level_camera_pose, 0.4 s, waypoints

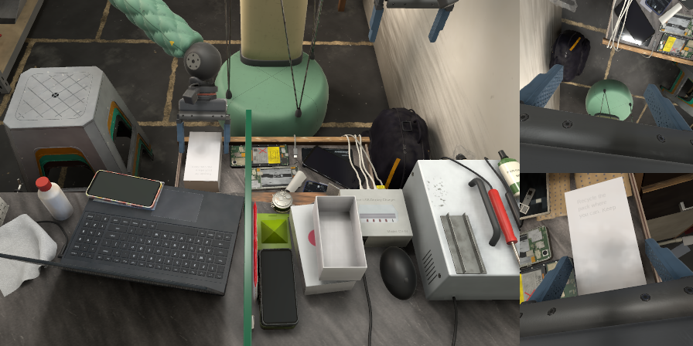R -125 842 672, -1 77 -64, -100 0 1, 99. L 293 538 722, 0 100 0, -100 0 -1, 110. Camera 894, 1 82 58, 100 -2 0
R469711418499577436400500501099 L573634430500600500400500499110

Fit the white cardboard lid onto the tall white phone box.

R469714415 L573634431500600500400500499110
